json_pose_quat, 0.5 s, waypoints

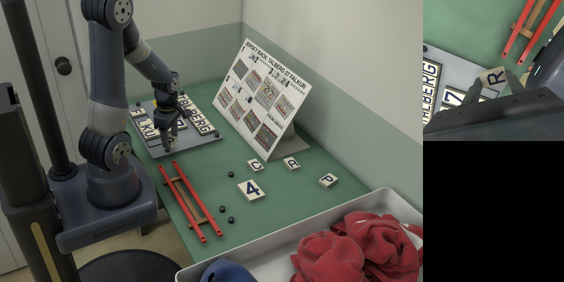R 294 134 85, 0 0 -100, -76 -65 0, 55. Base. Camera -82 -910 925, 36 70 -61, 89 -46 0
{"arm": {"position": [0.294, 0.134, 0.085], "rotation": [0.001, 0.907, -0.421, 0.001], "gripper": 0.055}, "base": [0.000, 0.000, 0.000]}

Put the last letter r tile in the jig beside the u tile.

{"arm": {"position": [0.273, 0.217, 0.073], "rotation": [-0.001, 0.724, -0.690, -0.002], "gripper": 0.045}}
